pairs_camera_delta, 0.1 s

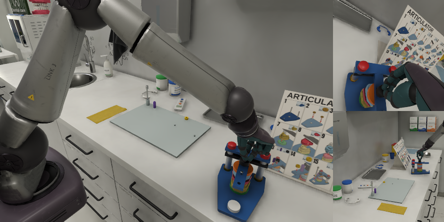R 236 135 591, 0 88 47, 85 -25 46, 0, tips 14 43 123, 23 52 124, 6 54 124, -10 40 61, -21 40 55. Base. Camera 549, -1 -88 -48

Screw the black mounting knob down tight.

position x=-1 y=+3 z=+2 rotation rx=-0.2 ry=+20.4 rz=+10.6 thumb thumb_x=+1 thumb_y=-2 thumb_z=+1 index index_x=+0 index_y=+2 index_z=+1 middle middle_x=+0 middle_y=+1 middle_z=+0 ring ring_x=+0 ring_y=+1 ring_z=-1 little little_x=+0 little_y=+1 little_z=-1 | base forward=+0 left=+0 turn_left=+0.0
